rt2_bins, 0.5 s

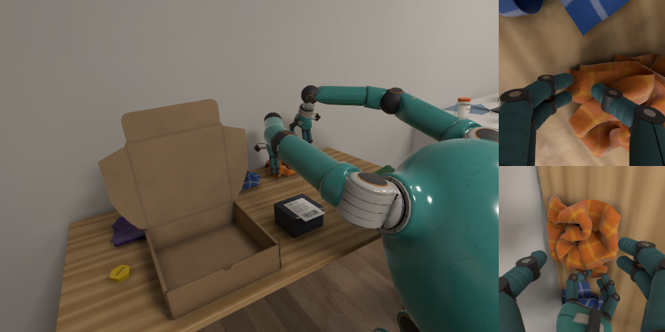R 703 -38 946, 38 0 -93, -93 0 -38, 80, tips 0 -49 146, 12 48 147, -12 48 147. L 720 82 837, 12 -4 -99, 86 -49 13, 20, tips 0 19 145, 12 -18 147, -12 -19 147. Base. Camera -276 690 1362, 83 -40 -39, -47 -88 -9

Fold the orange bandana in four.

0 128 128 128 128 128 128 94 128 128 128 128 128 128 128 128 128 129 127 121 127 129 136 212 128 128 128 128 128 128 128 128 128 128 128 128
